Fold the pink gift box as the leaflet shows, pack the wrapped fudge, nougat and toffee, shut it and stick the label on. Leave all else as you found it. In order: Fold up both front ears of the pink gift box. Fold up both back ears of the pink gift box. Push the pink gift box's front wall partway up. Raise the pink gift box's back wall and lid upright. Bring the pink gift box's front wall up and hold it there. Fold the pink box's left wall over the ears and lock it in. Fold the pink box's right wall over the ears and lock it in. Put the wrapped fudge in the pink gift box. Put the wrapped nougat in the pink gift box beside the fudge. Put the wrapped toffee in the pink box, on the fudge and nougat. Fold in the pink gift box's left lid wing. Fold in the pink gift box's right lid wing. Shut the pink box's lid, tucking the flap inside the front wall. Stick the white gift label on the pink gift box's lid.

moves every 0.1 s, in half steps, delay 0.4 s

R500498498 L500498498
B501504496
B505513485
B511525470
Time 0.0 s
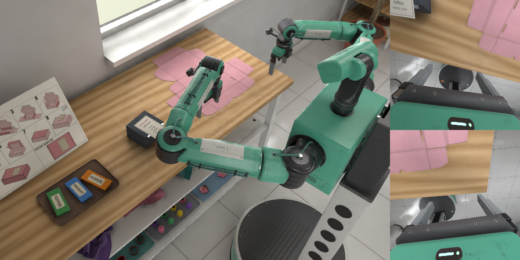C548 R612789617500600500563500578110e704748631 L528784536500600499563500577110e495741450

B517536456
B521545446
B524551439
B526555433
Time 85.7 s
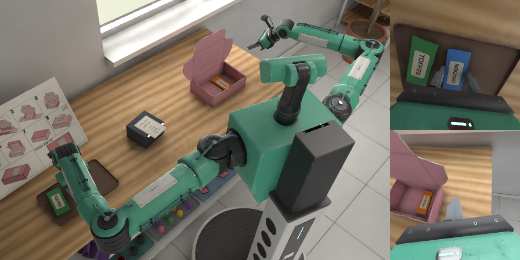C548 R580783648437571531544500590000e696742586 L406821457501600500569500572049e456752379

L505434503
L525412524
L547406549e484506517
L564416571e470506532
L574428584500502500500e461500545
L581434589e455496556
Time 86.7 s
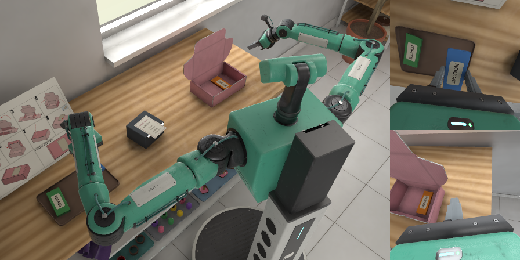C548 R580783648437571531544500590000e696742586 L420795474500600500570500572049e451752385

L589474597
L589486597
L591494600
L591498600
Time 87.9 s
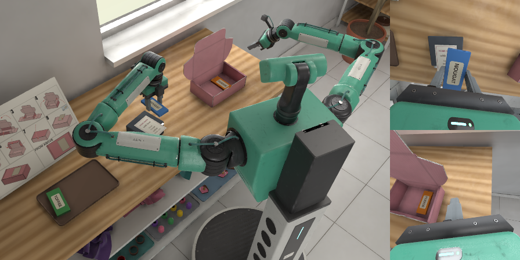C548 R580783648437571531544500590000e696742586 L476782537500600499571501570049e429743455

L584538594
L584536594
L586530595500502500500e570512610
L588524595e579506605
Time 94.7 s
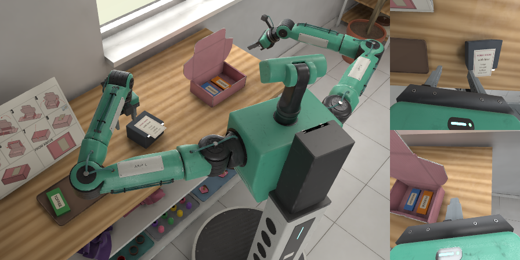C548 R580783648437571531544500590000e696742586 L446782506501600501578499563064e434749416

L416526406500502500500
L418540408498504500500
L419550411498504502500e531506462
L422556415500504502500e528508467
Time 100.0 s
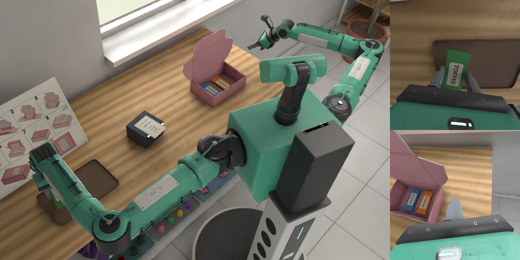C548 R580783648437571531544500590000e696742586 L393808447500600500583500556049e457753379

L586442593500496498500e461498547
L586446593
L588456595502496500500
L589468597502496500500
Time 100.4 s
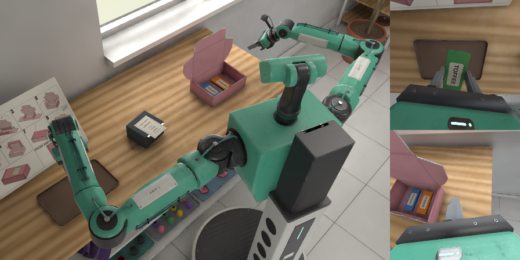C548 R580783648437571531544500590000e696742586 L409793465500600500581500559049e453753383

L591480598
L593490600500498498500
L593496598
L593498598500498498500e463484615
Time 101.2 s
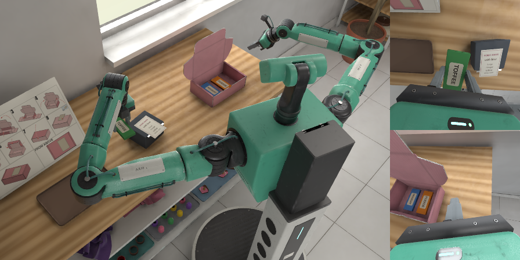C548 R580783648437571531544500590000e696742586 L447782507500600499578500562049e434749414

L591502598e503484636
L592508596502498498500e514486634
L590516595502496500500e524490634
L588524595500494500500
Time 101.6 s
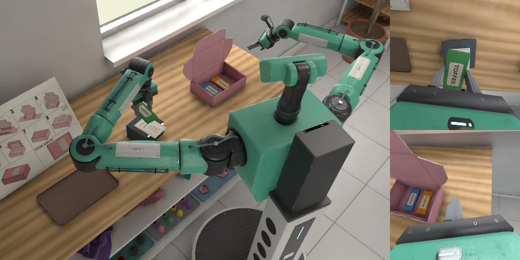C548 R580783648437571531544500590000e696742586 L466782528500600499577501564049e429745442

L588528595
L586532595502496498500
L586534595502494498500
L586532593e564506610
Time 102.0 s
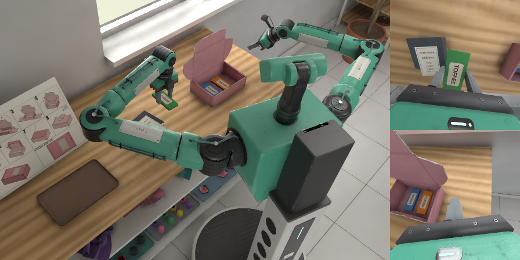C548 R580783648437571531544500590000e697742586 L485785550500600499575501566049e431742471

L590526593502498500500
L588518593
L590512593
L592508594
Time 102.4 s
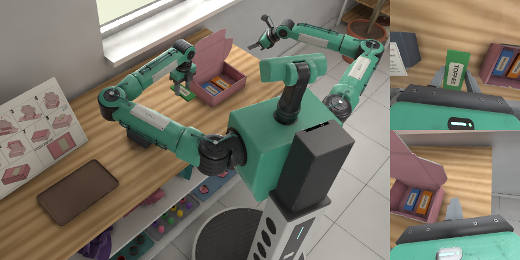C548 R580783649437571531544500590000e697742586 L504792570500600499572501569049e441744497

L592506594e602502584
L589506591e608498577
L574504576e594500557
L553502557
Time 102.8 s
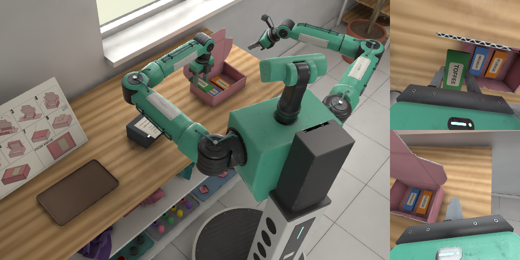C548 R580783649437571531544500590000e697742586 L524796591500600499572501569049e459745520

L526498530
L504496509
hold
L497498497
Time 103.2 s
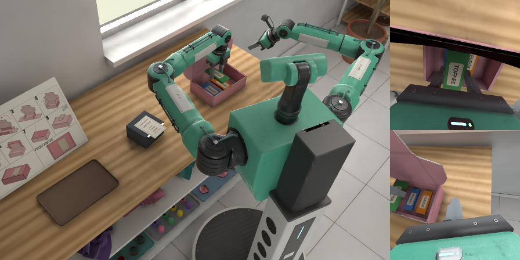C548 R580784649437571531544500590000e697742586 L542798609500600499572501569049e480745536

hold
hold
L497498497
hold
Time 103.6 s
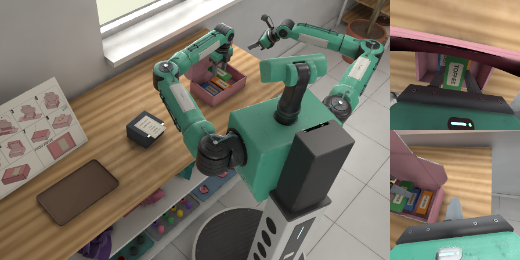C548 R580783648437571531544500590000e696742586 L544798611500600500572500569049e485745539

L497498497
hold
hold
L498530500
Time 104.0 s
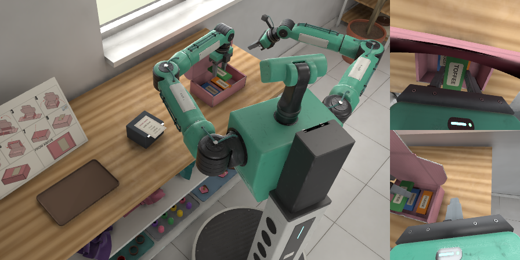C548 R580783649437571531544500590000e697742586 L544798611500600500572500569049e485745539

L496566501
L496582501
L498574500e502538498
L499552496e504524501
L499530496
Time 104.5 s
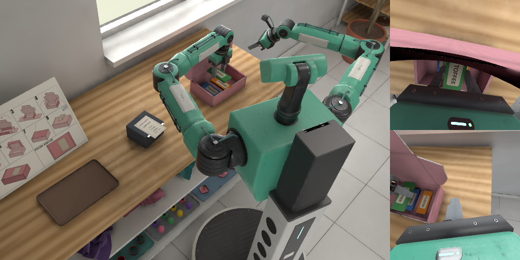C548 R580783648437571531544500590000e697742586 L544802612500600500572500569049e485747539

L498514498
L498506500
L500502498
L501500496500500500510
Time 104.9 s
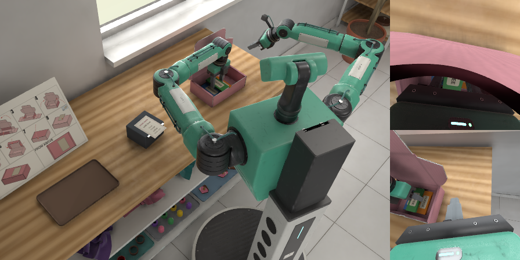C548 R580783649437571531544500590000e697742586 L543817612500600500572500569049e485755539

hold
hold
hold
hold
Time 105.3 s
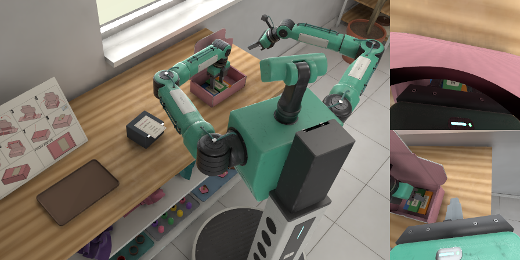C548 R580783649437571531544500590000e697742586 L543819612500600500572500569052e485756539

hold
R493504478499508496534 L498474498
R485514458497516493500 L498448498
R477522438494524490500 L499422496
R472528422492532488500 L497408495502500500500e500450500
R469532417491534486500e454478525 L487408487507502504500
R470540424491534486500 L473420474514506509500
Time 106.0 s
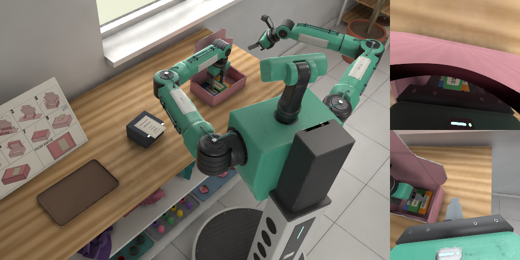C548 R580784647438572532546500589000e696741586 L543817612500600500572500569059e485756539

R475558447494524490500 L452448457525514518500
R482578471497512495500 L437474443536520524460
R490574492498504498500 L430486437541522527460
R492554500 L430486436541520529460
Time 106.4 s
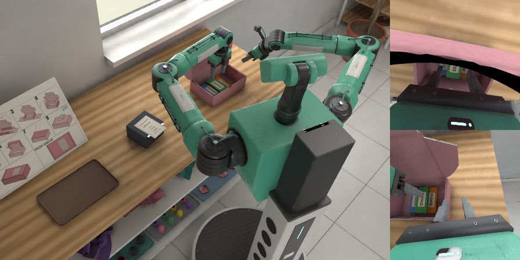C548 R574791632452579539564501577034e691738589 L542799611499600502573499569059e483745538

R496528501 L430486436541520529472
R500508500500500500466 L430484437541520527500e425484420
L422484452538518525500e430488417
L417482476530516521500e441498422
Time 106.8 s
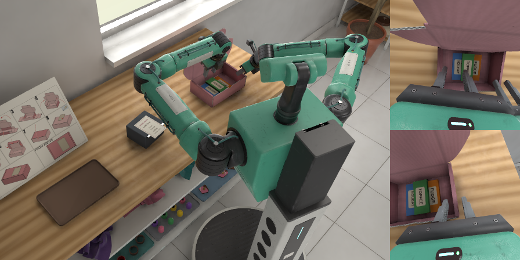C548 R570805625461582541572500569034e682742594 L530792600484595528581496558028e466738526

L416482510517510514500e455504437
L420482536e474500459
L433486543
L452488532
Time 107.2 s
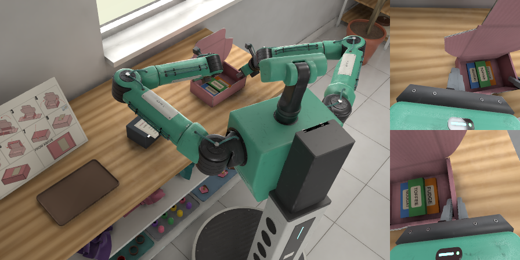C548 R569809626461582541572500569009e682744594 L514788588473577558589498545000e450734509

L474492517
hold
hold
hold
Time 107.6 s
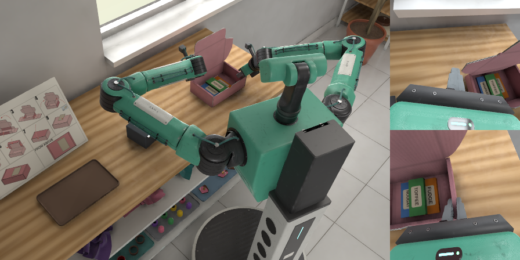C548 R569809626461582541572500569009e682744594 L498785594471571564591500540000e443734498

hold
hold
hold
L503498497
hold
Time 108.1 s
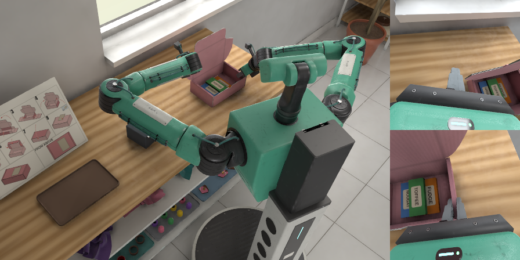C548 R569809626461582541572500569009e682744594 L494785596471571564591500541000e442735497

L500498498
hold
L502498498
L518498504
L531498507500498500500
L530498504
L523498499
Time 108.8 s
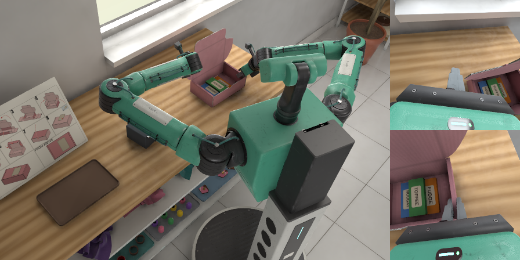C548 R569809626461582541572500569009e682744594 L494785596471571564591500541000e443735497

L519498490
L524500485e505494507
L529498482
L534498483
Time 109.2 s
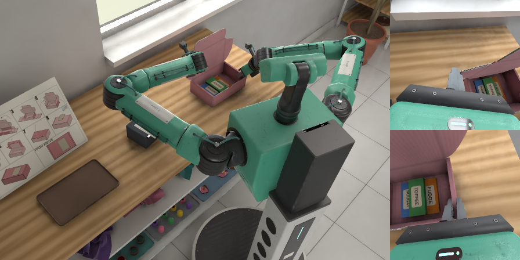C548 R569809626461582541572500569009e682744594 L500784597471571564591500541000e445734502

L539498488
R497498495 L542498495
L545498502
L547498508
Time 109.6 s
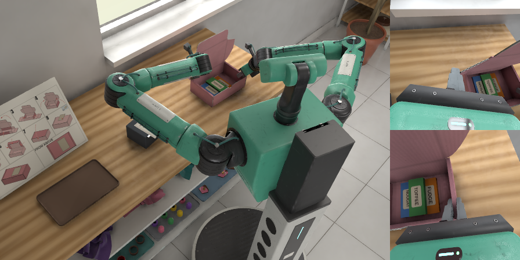C548 R570809626461582541572500569009e682744594 L504784594470571564591501542000e447733504

L546506516e529500537
L542514524e531502537
L535516534
L529516547
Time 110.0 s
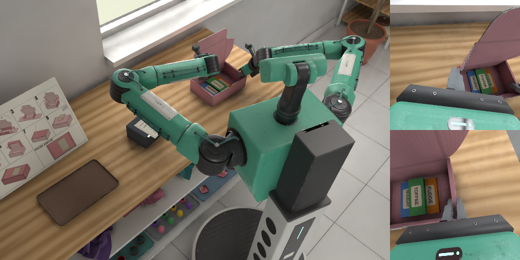C548 R570809626461582542573499568009e682744594 L513784594470571564591501542000e451733509

L516514559
L502514566
L487518567e520516521
L476520562e515516516
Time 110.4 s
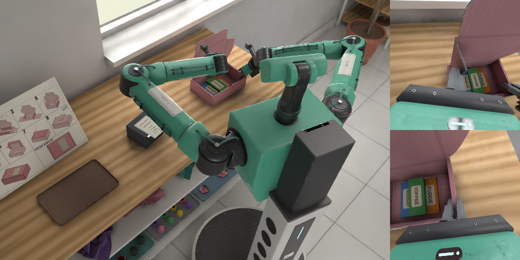C548 R570809626461582542573499569009e681744595 L522787600470571564591500542000e458734517

L474514543e505518507
L478512526e500514502
L485508513
L496500499
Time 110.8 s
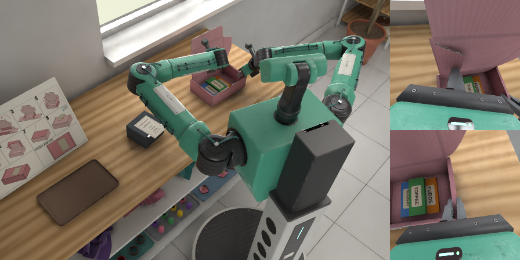C548 R570809626461582542573500568009e681744595 L522791615470571564591501542000e464737524

L512488474
L524478448
L521476423e483480482
R501498496500496500521 L508482406e468482468
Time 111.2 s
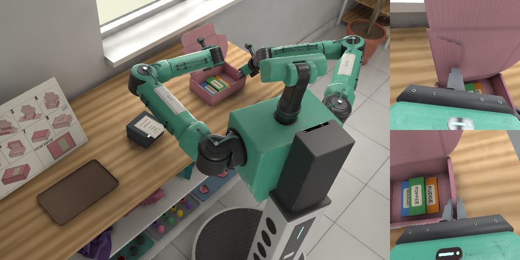C548 R569809626462582542573500568009e681744595 L518793620471571564591500541000e465739525

L475488400e448490448
R498494498 L451496407498496498534e442494438
R496474501 L486510425493482494500
R495450505502498500500e500474498 L541524445486464491500
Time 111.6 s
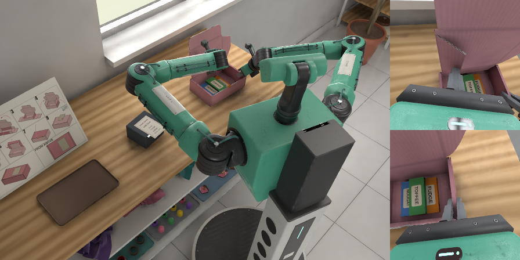C548 R569809626461582541573500569009e681744595 L522790608471571564591500541000e462736523

R499426514503498503500e503462495 L573532459480456487500
R501412525503492505500 L570540462480456487500
R504426546506472510500 L542558476487472493500
R507450569511454517470 L514574491495488497500
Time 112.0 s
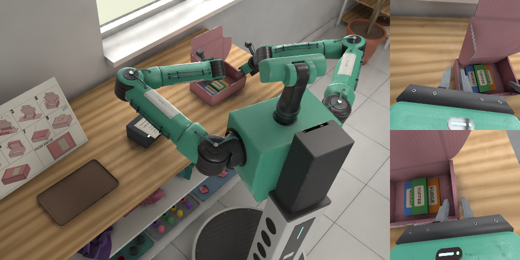C548 R569806626461582541572500570030e682743594 L519791591468574559587499549031e454735514

R500464586513456517500 L500568500e505538507
R486472591509466514500 L497550503e505522505
R462478588505480507500 L496528501e503514503
R447482583 L497508497502500500466
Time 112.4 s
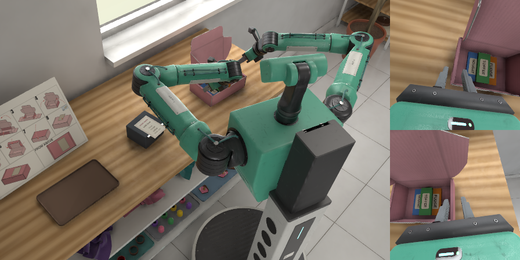C548 R569791632453579539565500576030e686737592 L530800585460582542572500569034e467741527

R449488565502498500500
R463488547
R480494524
hold
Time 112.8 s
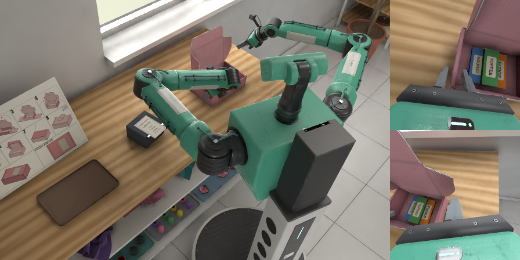C548 R566785651437571530544501590000e684739593 L530811586460582541571500570034e468747528

hold
hold
hold
hold
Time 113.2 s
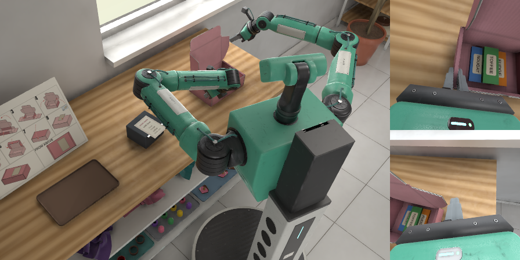C548 R558783663436571530543500590000e673741597 L530811586460582541571500570009e468747528

R497496495
L497496497
R497496495
hold
L500496498500500500500
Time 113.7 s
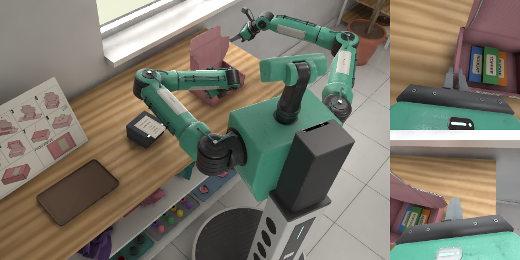C548 R558783663436571530543500590000e673741598 L530811586460582541571500570009e468747528

hold
R493498496
R479498491500502500500e480494506 L498498498
R476498487e480492506
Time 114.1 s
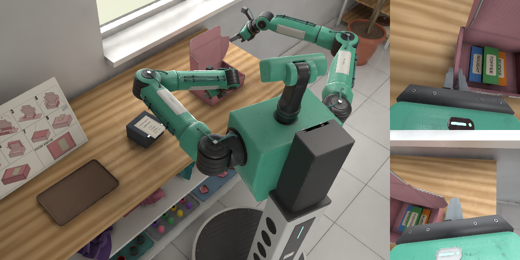C548 R558783662436571530543500590000e673741598 L530811586460582541571500570009e468747528

R485496482e491496502
R501496478e502494498
R512496474e513496495
R515494469
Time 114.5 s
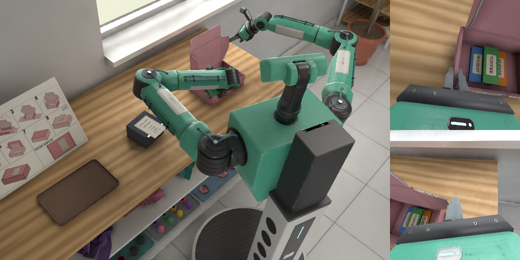C548 R555783662436571531544500590000e672740598 L530811586460582541571500570009e468747528

R514492464
R509492461
R504492456500500500500
R498492452
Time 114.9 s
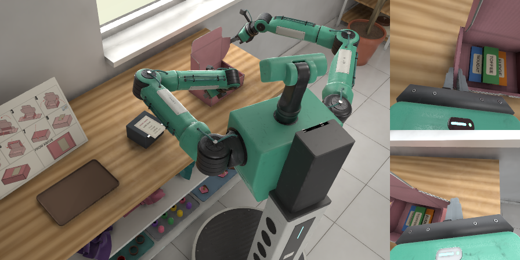C548 R556782658437571531544500590000e673739597 L529811586459582540571501570009e468747528

R490492451
R484498451
R480510453
R471516457e480496508
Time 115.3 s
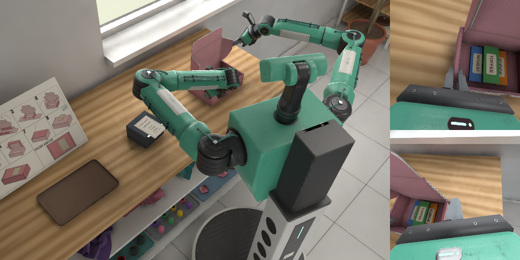C548 R558781650437571531544500590000e678738595 L529811586459582540571500571009e468747528

R457518462e464492513
R442518473
R432522485
R430526501
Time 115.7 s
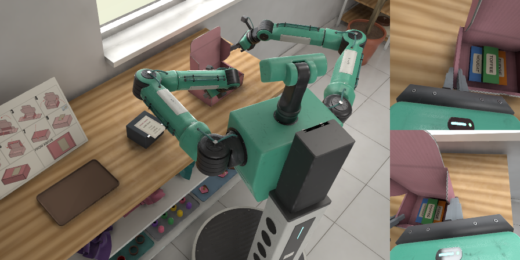C548 R555782641437571531544500590000e679737595 L529811586459582540571501571009e468747528

R435530514502500500500
R449526519
R468518517
R484510509
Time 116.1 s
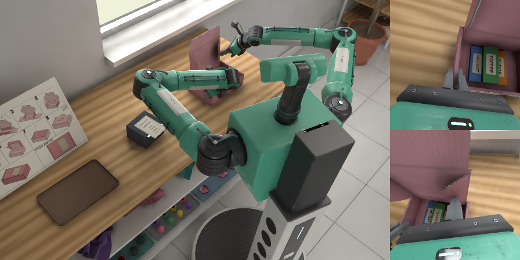C548 R543787637437571531544500590000e670736598 L529811586460582540571500571009e468747528

hold
R511494488
R537480471e535486491
R565474467e563484483
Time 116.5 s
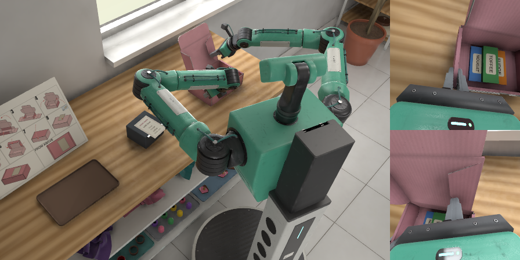C548 R534792641436570531544500590000e659739601 L529811586460582540571500571009e468747528

R588476474e585494476
R598484499e586500472
R598490538
R579470542511494486500
